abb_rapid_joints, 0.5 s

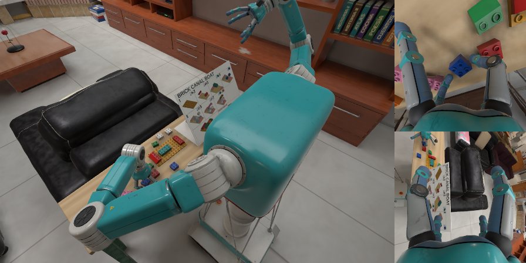R joints 37 80 24 118 -61 85 -89, 356 -307 504, 48 69 -54, 82 -58 -1, 126, tips 0 -73 123, 72 0 123, 0 72 123, -72 0 123. L joints 43 65 -62 116 -113 79 -16, 368 305 22, 0 0 -100, 26 -97 0, 47, tips 0 30 123, 94 0 111, 0 -30 123, -95 0 110. Torso joints 451. Base. Camera -119 489 858, 45 -50 -74, -76 -65 -2
T_ROB_R: MoveAbsJ [36.6,79.6,23.8,118.4,-60.8,84.6,-88.9], vmax, fine, tool0;
T_ROB_R: g_MoveTo 126.1;
T_ROB_R: Set_thumb [0.0,-72.6,123.2];
T_ROB_R: Set_index [72.4,0.0,123.3];
T_ROB_R: Set_middle [0.0,72.4,123.3];
T_ROB_R: Set_ring [-72.4,0.0,123.3];
T_ROB_L: MoveAbsJ [42.9,65.2,-62.0,116.5,-113.1,78.8,-15.9], vmax, fine, tool0;
T_ROB_L: g_MoveTo 47.0;
T_ROB_L: Set_thumb [0.0,30.3,123.2];
T_ROB_L: Set_index [93.8,0.0,110.8];
T_ROB_L: Set_middle [0.0,-30.1,122.8];
T_ROB_L: Set_ring [-94.8,0.0,109.8];
Set_torso [450.7];
Set_base [0.0,0.0,0.0];

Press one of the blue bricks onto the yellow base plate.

T_ROB_R: Set_ring [-72.3,0.0,123.3];
T_ROB_L: MoveAbsJ [42.8,65.2,-62.0,116.4,-113.3,78.7,-15.9], vmax, fine, tool0;
T_ROB_L: g_MoveTo 24.0;
T_ROB_L: Set_thumb [0.0,18.3,123.2];
T_ROB_L: Set_index [96.3,0.0,108.3];
T_ROB_L: Set_middle [0.0,-19.1,122.8];
T_ROB_L: Set_ring [-95.8,0.0,108.8];
